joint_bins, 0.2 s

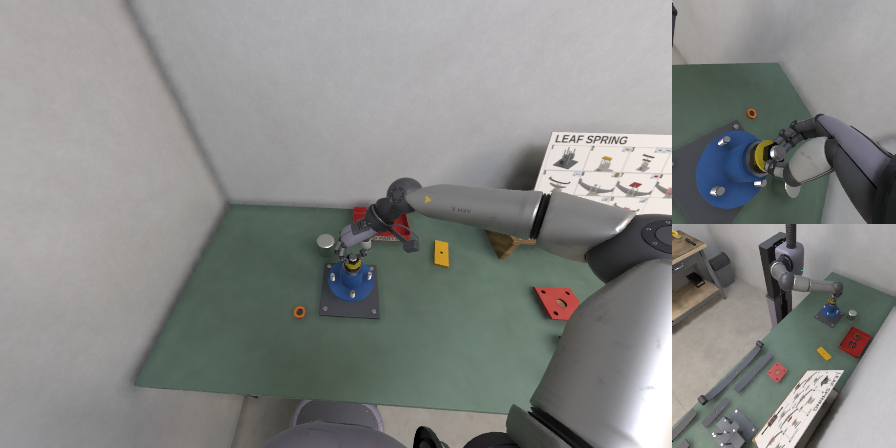R joints 119 39 55 104 143 49 116, 436 -15 178, 0 -2 -100, -19 98 -2, 21, tips 13 23 104, 21 57 105, 5 56 105, -8 36 47. Torso joints 835. Base. Head 4 49. Camera 129 4 646, 66 5 -75, 7 -100 0

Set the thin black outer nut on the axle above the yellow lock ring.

166 112 88 154 113 74 206 17 128 128 128 128 128 128 128 128 128 128 128 128 128 128 128 128 128 128
